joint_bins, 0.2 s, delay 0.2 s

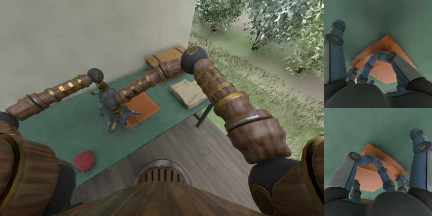R joints -9 91 -112 102 75 -67 83, 454 270 858, 14 9 -99, 82 54 17, 1, tips 0 -21 176, 116 0 177, 0 -1 177, -124 0 174. L joints 69 75 -99 109 82 -88 -99, 573 359 858, -13 -11 -99, 76 63 -17, 1, tips 0 2 177, 117 0 177, 1 -19 178, -115 0 177. Torso joints 321. Base. Head 0 56. Camera 108 5 1553, 55 0 -83, 1 -100 0

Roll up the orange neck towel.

123 127 130 126 129 126 130 0 128 128 128 128 128 128 128 128 128 128 128 128 134 129 128 131 129 127 125 0 128 128 128 128 128 128 128 128 128 128 128 128 128 128 128 128 128 128
